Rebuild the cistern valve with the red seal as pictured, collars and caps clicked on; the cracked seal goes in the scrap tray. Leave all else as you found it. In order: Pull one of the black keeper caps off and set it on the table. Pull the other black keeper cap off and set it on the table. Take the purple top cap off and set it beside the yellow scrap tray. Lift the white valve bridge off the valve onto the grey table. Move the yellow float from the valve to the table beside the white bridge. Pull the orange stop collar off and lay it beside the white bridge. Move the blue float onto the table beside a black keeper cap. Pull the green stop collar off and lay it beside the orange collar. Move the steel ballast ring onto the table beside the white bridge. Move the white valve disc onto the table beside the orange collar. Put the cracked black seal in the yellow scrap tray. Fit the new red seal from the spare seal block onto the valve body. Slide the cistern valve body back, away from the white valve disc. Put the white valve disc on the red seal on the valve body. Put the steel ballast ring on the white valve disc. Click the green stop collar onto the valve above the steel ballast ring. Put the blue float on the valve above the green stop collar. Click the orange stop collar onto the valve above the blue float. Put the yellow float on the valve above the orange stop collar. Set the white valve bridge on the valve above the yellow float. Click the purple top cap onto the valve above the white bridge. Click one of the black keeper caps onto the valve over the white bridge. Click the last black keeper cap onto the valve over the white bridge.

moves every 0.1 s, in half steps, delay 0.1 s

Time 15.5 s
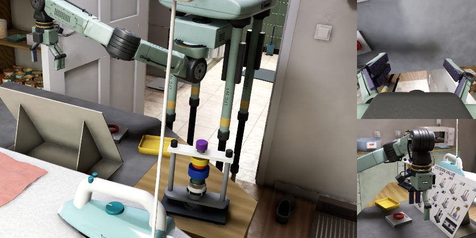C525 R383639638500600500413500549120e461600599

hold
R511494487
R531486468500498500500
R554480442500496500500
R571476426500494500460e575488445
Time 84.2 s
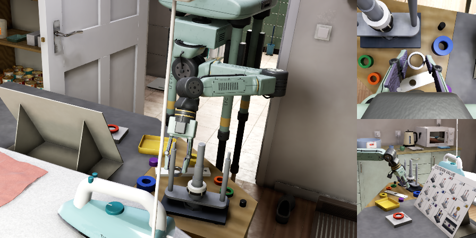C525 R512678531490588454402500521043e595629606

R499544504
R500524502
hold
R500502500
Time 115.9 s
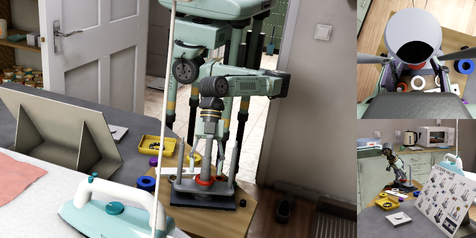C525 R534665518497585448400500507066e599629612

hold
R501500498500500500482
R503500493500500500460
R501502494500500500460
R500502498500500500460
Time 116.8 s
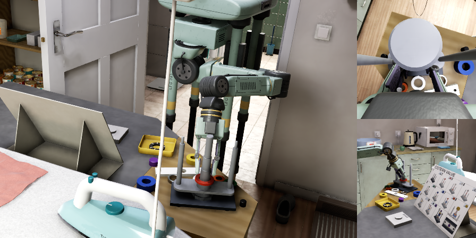C525 R534665517497585448400500507030e599629612

hold
hold
hold
hold
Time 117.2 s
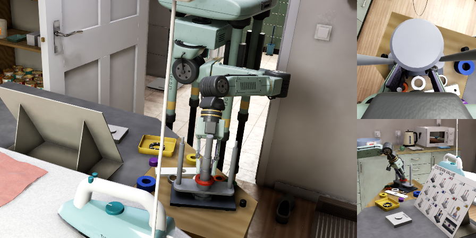C525 R534665517497585448400500507030e599629612

R496496491500504500500
R492494483500506500500
R485494473498510500500
R482494467496512501500
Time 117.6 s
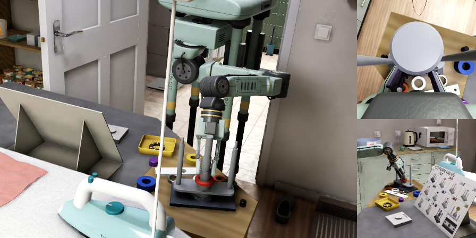C525 R533665515495586449400500509030e597629610

R481494465496514501500e487500479
R483494465496514501500e487496480
R484494467498514500500
R484494469498512500500
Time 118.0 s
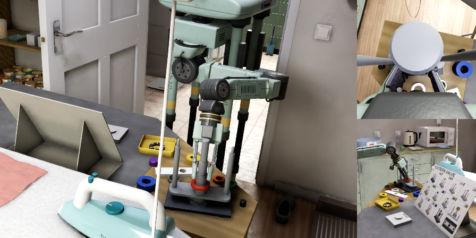C525 R530665509491586450402500518030e595629606

R485496471496510501500
R488500476496508501526
hold
R494502493
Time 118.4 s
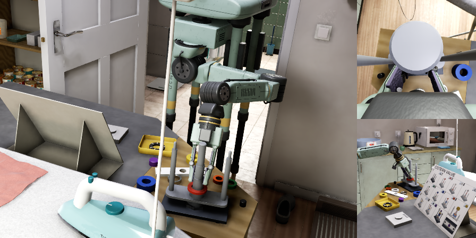C525 R528665504487585450403500525033e593630602

hold
R500500500
hold
hold
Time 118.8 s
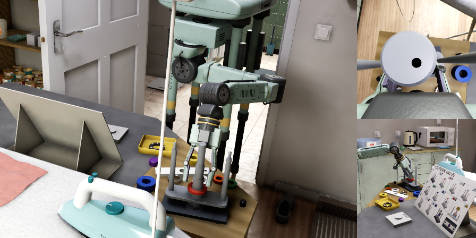C525 R527666503487585449403500525056e593631602

hold
R506496527500506500500
R514492558502512500500
R521496588502518500500e545510569
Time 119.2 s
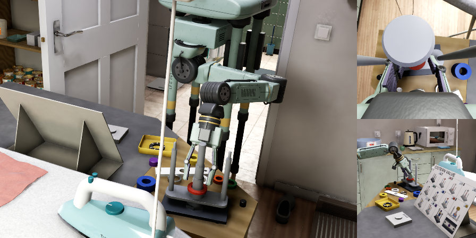C525 R529665509485585450404500529056e595631607

R523508604502524500505e552516588
R520526610502528500500e549528593
R517542605502528500500e541542593
R511552580502524500500
